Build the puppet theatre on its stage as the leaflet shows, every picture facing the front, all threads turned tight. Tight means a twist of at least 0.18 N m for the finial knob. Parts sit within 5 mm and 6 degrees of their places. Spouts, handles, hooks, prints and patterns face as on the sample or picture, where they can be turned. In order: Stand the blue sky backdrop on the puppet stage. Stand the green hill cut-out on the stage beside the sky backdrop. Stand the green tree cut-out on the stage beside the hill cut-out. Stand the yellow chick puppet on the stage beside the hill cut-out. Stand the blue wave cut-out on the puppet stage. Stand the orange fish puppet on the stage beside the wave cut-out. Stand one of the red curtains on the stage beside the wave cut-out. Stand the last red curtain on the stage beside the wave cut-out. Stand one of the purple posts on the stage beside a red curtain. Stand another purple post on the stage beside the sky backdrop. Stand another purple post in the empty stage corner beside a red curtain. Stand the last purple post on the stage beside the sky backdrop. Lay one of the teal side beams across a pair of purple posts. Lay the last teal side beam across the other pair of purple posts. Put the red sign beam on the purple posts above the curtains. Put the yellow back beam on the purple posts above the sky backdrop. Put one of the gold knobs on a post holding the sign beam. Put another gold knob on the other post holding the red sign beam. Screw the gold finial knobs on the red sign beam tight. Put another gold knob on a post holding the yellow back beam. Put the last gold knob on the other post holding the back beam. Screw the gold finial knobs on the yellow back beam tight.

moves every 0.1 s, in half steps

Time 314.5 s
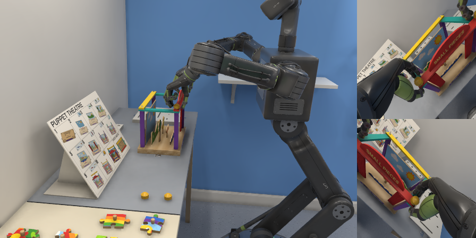C519 R507596644500600501402500478037t515521624i523573625m506573625r490540566l478539559e588540699 L499596577500600501595500468038t515479624i524427626m506427625r490459565l479461560e521534490

R501498499500422500500 L501498499500422500500
R501498499499424501500 L503498497500424500500
R501496499499422501500e486526501 L503498497499422499500e491490577
R501496499501422501500e470532498 L501498499500422497500
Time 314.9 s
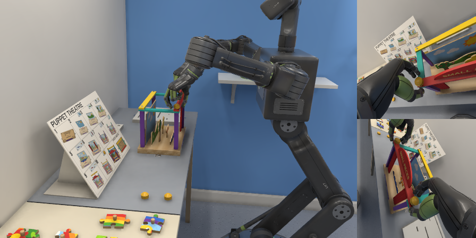C519 R507596644500600500431500428037t515521624i523573625m506573625r490540566l478539559e588544700 L499596576500600500596500527038t515479624i524427626m506427625r490459565l479461560e518531506

R503500500501414501500e454530492 L503498500500416500500
R503498497500406500500 L504500498500408500500e507486583
R501498496500400500500 L503500497500402500500e520464587
R501496496501398501500 L500496497500398500500e516480576
